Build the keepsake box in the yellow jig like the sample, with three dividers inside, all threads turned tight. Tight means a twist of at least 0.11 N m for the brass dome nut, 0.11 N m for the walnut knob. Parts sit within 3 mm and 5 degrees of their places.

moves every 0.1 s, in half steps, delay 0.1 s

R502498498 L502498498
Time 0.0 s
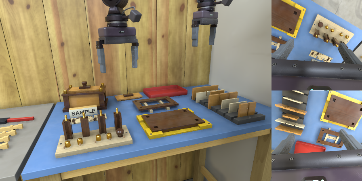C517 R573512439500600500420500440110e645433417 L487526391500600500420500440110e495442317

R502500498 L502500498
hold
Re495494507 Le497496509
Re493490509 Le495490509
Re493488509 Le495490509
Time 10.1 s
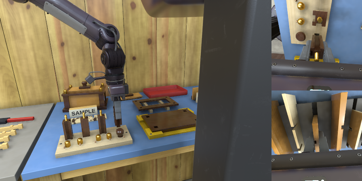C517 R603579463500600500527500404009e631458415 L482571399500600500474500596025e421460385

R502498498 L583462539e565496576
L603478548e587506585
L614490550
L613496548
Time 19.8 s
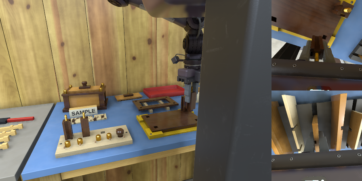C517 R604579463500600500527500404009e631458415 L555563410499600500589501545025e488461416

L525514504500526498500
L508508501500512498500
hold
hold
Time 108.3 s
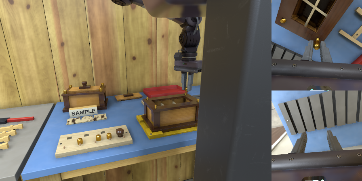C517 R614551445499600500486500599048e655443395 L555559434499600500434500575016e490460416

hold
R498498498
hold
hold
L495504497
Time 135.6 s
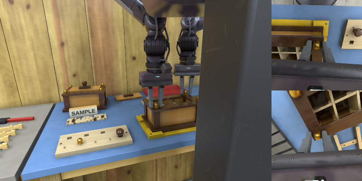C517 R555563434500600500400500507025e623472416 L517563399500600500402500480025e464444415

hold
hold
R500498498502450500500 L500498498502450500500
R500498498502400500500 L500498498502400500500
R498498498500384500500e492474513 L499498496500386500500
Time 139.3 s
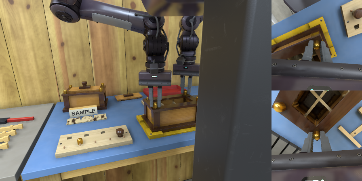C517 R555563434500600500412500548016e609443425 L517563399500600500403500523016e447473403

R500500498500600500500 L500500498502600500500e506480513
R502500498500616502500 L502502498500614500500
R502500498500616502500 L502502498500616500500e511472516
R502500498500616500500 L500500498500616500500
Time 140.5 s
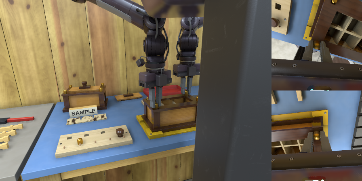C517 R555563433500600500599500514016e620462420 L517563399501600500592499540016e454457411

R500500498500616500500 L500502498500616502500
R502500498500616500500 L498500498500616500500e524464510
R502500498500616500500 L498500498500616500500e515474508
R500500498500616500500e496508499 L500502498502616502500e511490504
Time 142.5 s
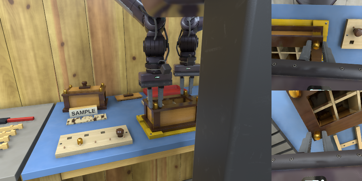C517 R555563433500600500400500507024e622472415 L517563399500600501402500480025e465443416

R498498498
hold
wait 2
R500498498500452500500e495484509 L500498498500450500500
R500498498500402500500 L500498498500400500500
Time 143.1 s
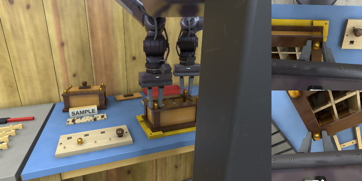C517 R555563433500600500400500501024e622472416 L517563399500600501403500475025e465443416

R500496498502384500500 L499498496500384500500
R497498496502382500500e492476512 L500500498500384500500
R499498496500384498500 L500500498500384500500
R502498498500384498500 L500500498500384500500
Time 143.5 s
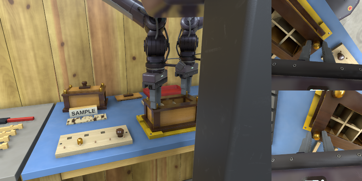C517 R555563433500600501435500424024e621467418 L517563399500600500458500409025e459451414

R502500500500384500500e490470512 L500500498500384500500
R500500498500384500500 L500498498500382500500
R500498498500382500500 L500498498502382500500
R499498496500382500500 L500500498502384500500e484526488
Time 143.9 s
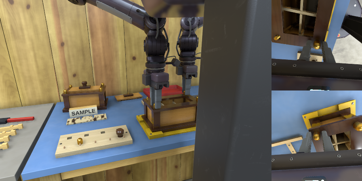C517 R555563434500600500519500402024e619461420 L517563399500600500545500411025e454458411

R499498496500384500500 L500500498500384500500
R500498498502384500500e482466511 L499498496500384500500
R500498498502384500500 L500500498500382500500
R500498498500384500500 L500500498500384500500
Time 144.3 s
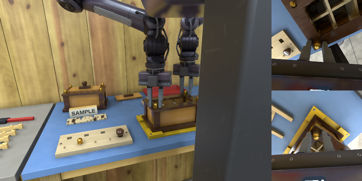C517 R555563433500600501589500454024e617454422 L517563399500600500598500479025e450465408

R500498498500382500500 L500500498500384500500e492522487
R500498498500382500500e483478507 L500498498502384500500e500502498
R500500498500384498500e487488504 L502498498500384500500e500500500
R502500498502384500500e494498501 L502500498500382500500e502498502
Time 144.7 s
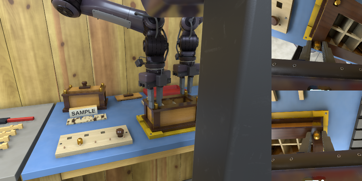C517 R555563433500600500591500541024e613448424 L517563399500600501577499563025e448469406

R502498498500384500500e502502500 L500500498500382500500e500496502
R502498498500386500500e498502500 L502498498500386500500
R500498498500402500500e500504500 L501498496500404500500e500498502
R500498498500424500485e498504500 L499500496500424500484
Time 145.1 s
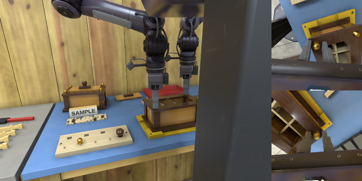C517 R555563434500600500528500596024e612447424 L517563399500600500501500600025e448469405

R502500498500452500500 L500498498500450500500
R500498498500474500500 L500500498500474500500
L500500498500490500500
hold
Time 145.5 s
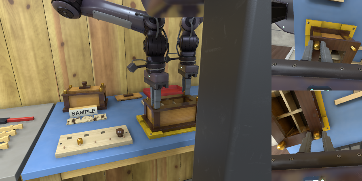C517 R555563434500600500495500600018e612447424 L517563399500600500469500595017e448470405

hold
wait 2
R500500498500550500500 L500500498500550500500e506482509
R500502498500600500500 L500500498500600500500
R502502498500616500500 L500500498500616500500
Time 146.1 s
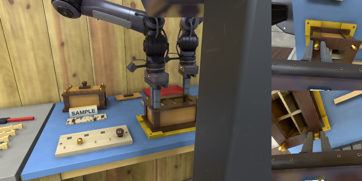C517 R555563434500600500511500599017e613448424 L517563399500600500484500599017e449468406

R502502498502616500500 L500500498500616500500e512472514
R502502498502618500500 L500500498502616500500
R500502498500618500500 L500500498502618500500
R500502498500618500500 L500500498500618502500e521466517
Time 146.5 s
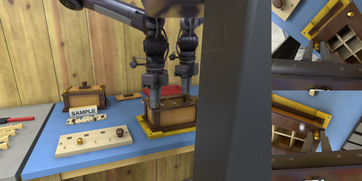C517 R555563433500600500584500554017e617456422 L517563399501600500566499575017e451462409

R502502498500616500500 L499500496500616502500
R502502498500616500500 L499500496500616500500
R502502498500618500500e509526490 L499500496500618500500
R502500498500618500500 L498500498502618500500
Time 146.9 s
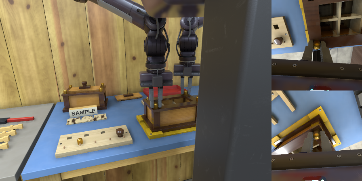C517 R555563433500600500595500469017e620463420 L517563399500600500600500495017e456455412

R502500498500616500500 L500500498500614500500e524466510
R502500498500592500500 L500498498500590500500
R502500498500564500500 L500498500500564500500
R500500498500542500500 L500498498500542500500e500498500
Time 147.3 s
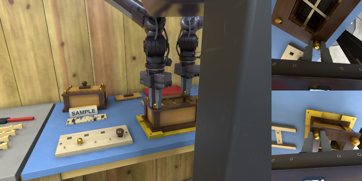C517 R555563434500600500543500410017e622468417 L517563399500600500566500424017e460449414

R500500498500528500500 L500498498500528500500e491512495
R499500496500518500500 L500498498500518500500
R497500496500510500500 L500500498502512500500
R499500496500508500500 L500500498502508500500
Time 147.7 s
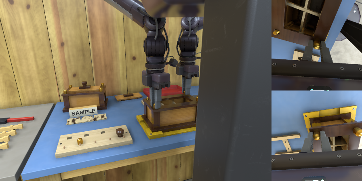C517 R555563434500600500520500402017e622469417 L517563399500600500546500411017e460449414

R500500498500506500500 L500498498500506500500
hold
hold
hold
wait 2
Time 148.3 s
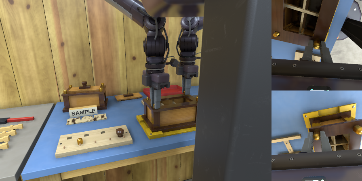C517 R555563434500600500516500401017e622470417 L517563399500600500542500409017e460449414

hold
hold
R500500498500500500510 L500498498500502500510
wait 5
R499488496e497486507 L500490498
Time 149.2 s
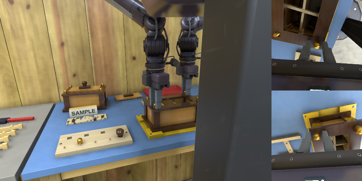C517 R555563434500600500516500401027e622470417 L517563399500600500542500409027e460449414

R499470496e496468513 L500474498
R500446498502498500500e499446516 L497452496500498500500
R499424496500490500500e497422519 L493432495500496500500
R500428490500466500500e494420515 L476438490500484500500
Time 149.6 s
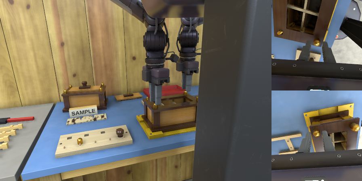C517 R555557434500600501517501401027e622463419 L517557399500600500542500409027e458445414

R503454483500432498500e501450506 L448470482500462500500
R505480479500408498500e500472502 L423504474500444500500
R503498479500398500500e498480502 L406528469500432500500e386546438
R503506479500394500500e496484503 L399542466500426500500e364580403
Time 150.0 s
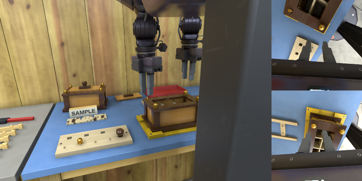C517 R556546431500600500560500420027e623450420 L507550396500600500564500423027e446440408

R502506477500392498500e496484503 L394546463500424500500e370574374
R504506477500390500500 L393546463500424500500e389550354
R506506475500390500500e500496500 L395546465500424500500e413524352
R508506476502392500500e498496500 L395546467500424502500e436508357
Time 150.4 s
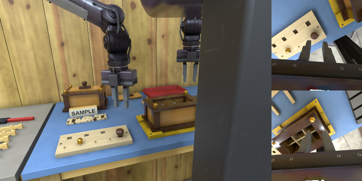C517 R556548426500600500599500490027e622446421 L484560388501600500596499471027e418455381

R509508478500392500500e494490503 L397544466500424502500
R509508480500392500500e490486504 L402542470500428500500
R509508478500392500500e490484504 L415540474500438500500
R507506479500392500500e490482504 L436534478500452500500e496494452
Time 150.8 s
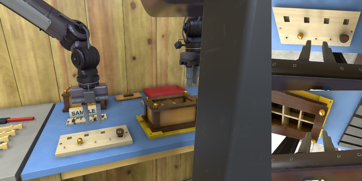C517 R558550422500600501574499567027e622444421 L460570381500600500596499529027e407454353

R507506479500390500500e488480504 L462526488502470500500
R509506478500390500500 L483516493500486500500e499502496
R509506478500392500500e494492501 Le500504502
R509506478500392500500e498506500 L504500499
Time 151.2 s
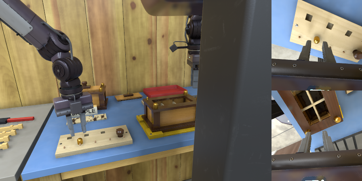C517 R559551417500600501499499600027e620440422 L450577378501600500585499552027e407453346

R509506478500392500500e496502501 L504498497
R508508476500396500500e488492502
R505508479500400500500e483484505
R503508483500420500500
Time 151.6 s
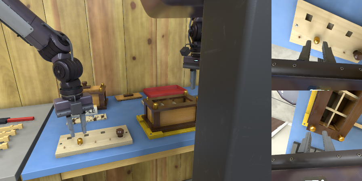C517 R560553413500600501427500568027e619439422 L450577378501600500585499552027e407454345

R504514489500450500500
R505512495500474500500
R504504497
hold
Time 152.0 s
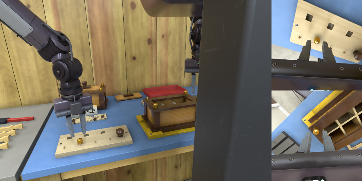C517 R560556410500600501405500531027e616438423 L450577378501600500585499552027e407453346

hold
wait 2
R504500497
L504498499
hold
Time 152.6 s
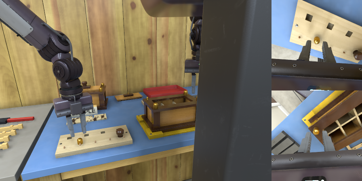C517 R560556410500600501405500530027e616438423 L450577378501600500585499552027e407453346

hold
L502500498
hold
R502506500 L501506496
R504518499 L503520495500498502500
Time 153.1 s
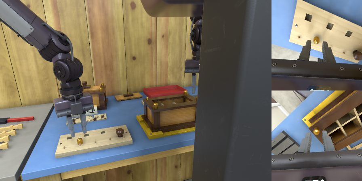C517 R561556410500600500405500531027e616438423 L450577378501600500585499552027e407453346

R504526499 L503530495
R502528502 L501534496
R502522500500500500482 L502526498500500500473
hold
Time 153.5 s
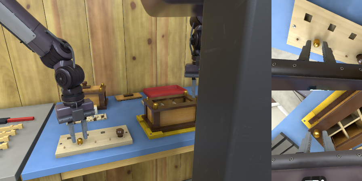C517 R561561411500600500405500530027e615442423 L450583378500600500585500553027e407456351

hold
hold
hold
hold
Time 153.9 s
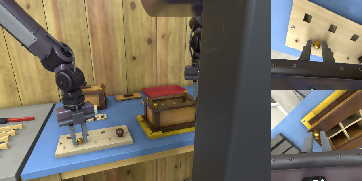C517 R561562411500600500405500530017e615443423 L450584378500600500585500553017e408457352

hold
hold
L502496498
L502490498
L502486498
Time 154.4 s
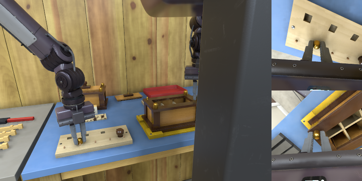C517 R561562411500600500405500530016e615443423 L450584378500600500585500553016e408457351

L502484498
L504474499
L506456501500496500500
L520448513500476500500
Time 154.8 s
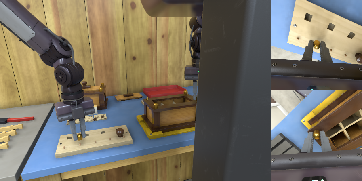C517 R561562411500600500405500530016e615443423 L451579378500600500585500553016e407455349

L545450529500444500500
L564458542500424502500
L569470549500418502500
L571478549500412500500
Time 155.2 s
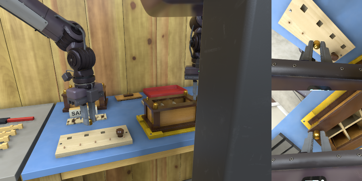C517 R561562411500600501405500530016e615443423 L461569385499600501554500584016e407455352

L573482549500410500500
L573480549500408500500
L575478550500406500500
L578478552500404500500
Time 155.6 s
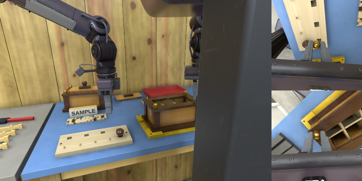C517 R561562411500600500405500530016e615443423 L477565397500600500488500599016e414462370

L578478554500402500500e554524580
L580478554500400500500e562512583
L582478555502398500500e571492588
L580478554502400500500e575476583
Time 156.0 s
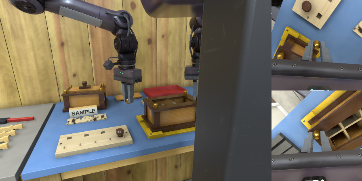C517 R561562411500600500405500530016e615443423 L494560410500600500423500564016e426467388

L573482551500408500500e568482566
L564488542500418500500e563488550
L543498529502442500500e546498531
L523506516502468500500e525504514
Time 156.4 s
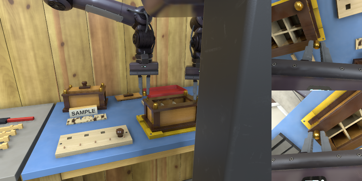C517 R561562411500600500405500530016e615443423 L509557421499600500400499504016e441463403

L509508503500486498500
hold
hold
hold
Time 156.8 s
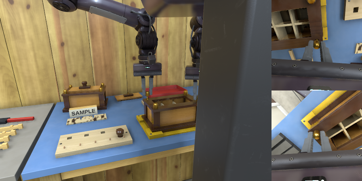C517 R561562411500600500405500530016e615443423 L511559422500600500400500494016e445464405

hold
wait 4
L498502498
L498506500
L500510500
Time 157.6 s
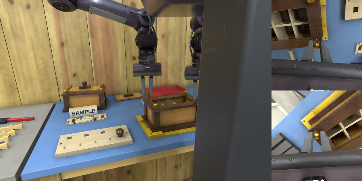C517 R561562411500600500405500530016e615443423 L511559422500600500400500494016e444464405

L502512498
L500512498
L500510498
hold
